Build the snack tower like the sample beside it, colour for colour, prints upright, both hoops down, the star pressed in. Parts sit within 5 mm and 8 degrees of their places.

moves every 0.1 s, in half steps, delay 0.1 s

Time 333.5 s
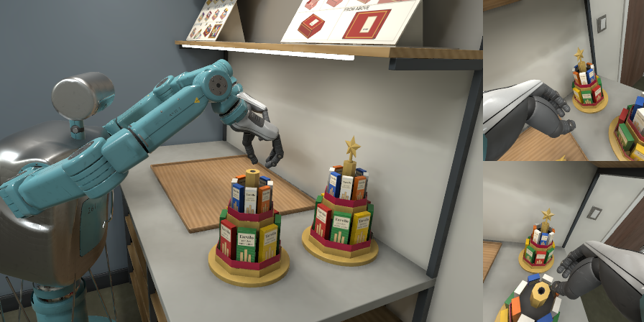C519 R517568452504594534599500489017t515530624i521563625m504563625e434560404 L513568510509593466403501475019t516470624i521437625m504437626e435545567

B500500564
B500500557
B500500545
R500500500499500498500 B500500529
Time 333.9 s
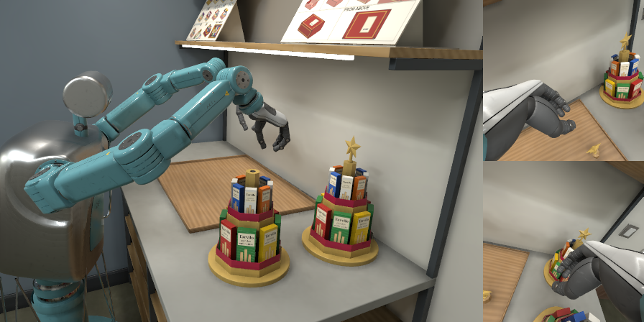C519 R522568485498594533600500507017t515530624i521563625m504563625e451560423 L508568541516593468409501458019t516470624i521437625m504437626e421545583

B500500512
hold
hold
hold
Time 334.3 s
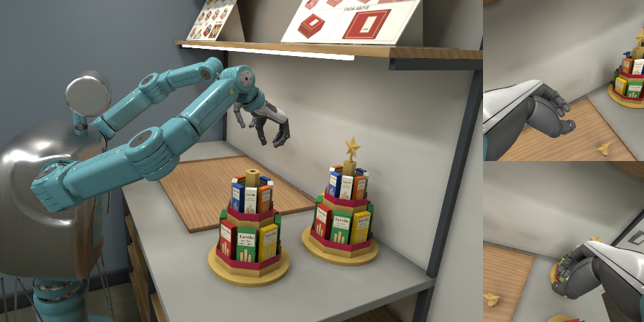C519 R523568491497594533599499511017t515530624i521563625m504563625e455560429 L506568546517593469411501455019t516470624i521437625m504437626e416545587

hold
R500500500
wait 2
R492516521491496497500t500494500i500506500m500506500
R484534544481492491500t500492500i500509500m500508500
